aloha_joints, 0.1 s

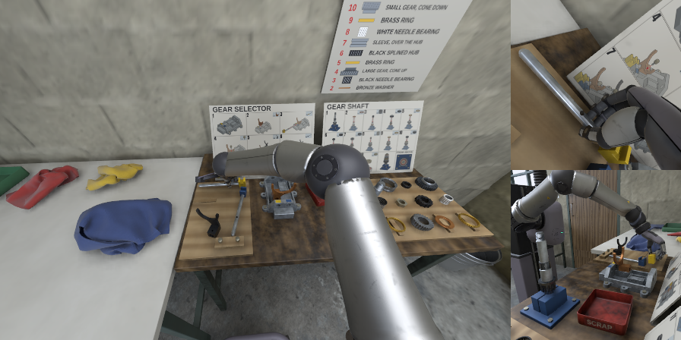R joints 121 1 45 78 -87 -46 78, 601 58 39, 0 -2 -100, 100 -1 0, 8, tips 13 30 105, 18 50 104, 3 50 103, -10 57 102. Torso joints 658. Base. Camera 136 -7 518, 74 -6 -67, -7 -100 0
[2.114, 0.024, 0.783, 1.364, -1.512, -0.798, 1.355, 0.10, 0.013, 0.030, 0.105, 0.018, 0.050, 0.104, 0.003, 0.050, 0.103, -0.010, 0.057, 0.102, 0.658, 0.000, 0.000, 0.000]

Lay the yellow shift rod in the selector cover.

[2.275, 0.053, 0.774, 1.542, -1.467, -0.923, 1.579, 0.00, 0.014, 0.045, 0.100, 0.018, 0.044, 0.101, 0.003, 0.044, 0.100, -0.010, 0.057, 0.102, 0.659, 0.000, 0.000, 0.000]
